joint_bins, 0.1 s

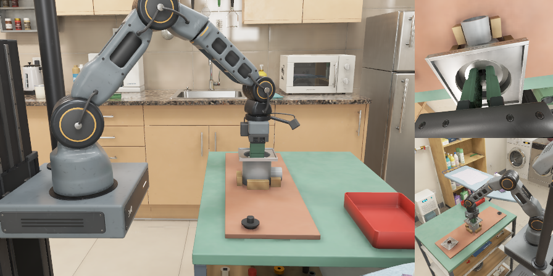R joints -22 32 100 0 48 23, 495 176 96, 0 0 -100, -2 -100 0, 11. Torso joints 530. Base. Camera 387 -820 399, -3 97 -25, 100 3 -1

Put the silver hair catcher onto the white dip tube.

128 128 128 128 128 128 59 128 128 128 128
